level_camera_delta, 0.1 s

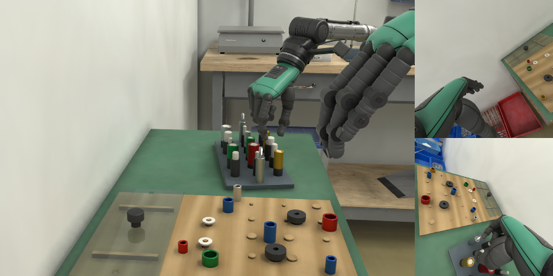R 134 291 934, 0 100 0, -79 0 -61, 17, tips 15 25 124, 16 70 126, 6 43 73, -10 39 63, -21 39 57. L 168 132 406, 0 100 -1, 100 0 -2, 96, tips 15 12 123, 21 -106 124, 4 -106 125, -13 -107 122, -28 -104 102. Base. Camera 1227, 0 31 95, 100 -1 0

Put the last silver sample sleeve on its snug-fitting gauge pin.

R468498460501500500501t500500500i500500500m500500501r500500501l500500501 L500501500 B500500500
